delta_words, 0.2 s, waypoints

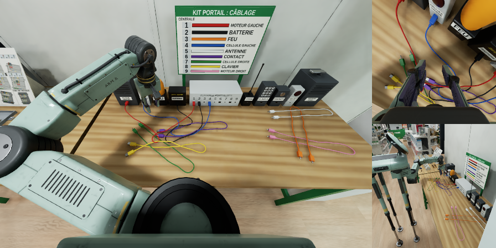R -158 392 439, -9 99 13, 82 0 58, 38. Base. Head 0 50. Camera 505, 0 77 64, 100 0 0

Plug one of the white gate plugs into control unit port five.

R right 1 up 1 cw 1 B499474500 E499499
